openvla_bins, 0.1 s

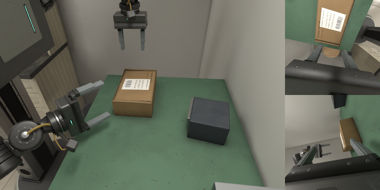R -118 18 565, 79 -40 47, 3 79 61, 110. L -37 -184 718, 4 79 61, -99 -5 12, 65. Base. Camera 474, -3 -79 -61

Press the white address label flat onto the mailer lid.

128 128 128 128 128 128 255 128 126 128 127 128 128 244 128 128 128
